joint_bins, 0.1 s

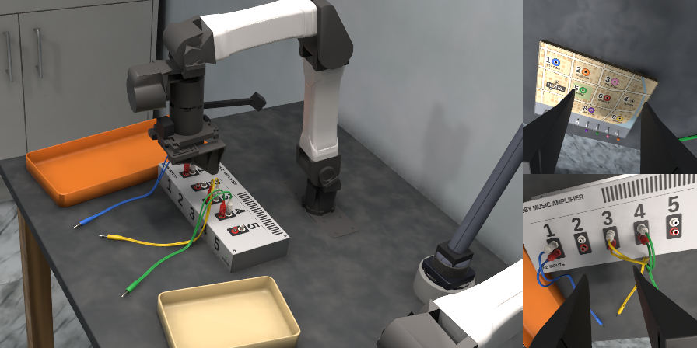R joints -8 8 93 84 93 -8, 302 -346 939, -9 -4 -100, 0 100 -4, 50. L joints -1 24 78 78 88 4, 398 293 911, 1 -4 -100, -8 100 -4, 75. Camera 886 604 1680, -49 -66 -56, -84 52 13

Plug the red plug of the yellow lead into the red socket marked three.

128 121 127 129 128 128 171 128 128 128 128 128 128 255
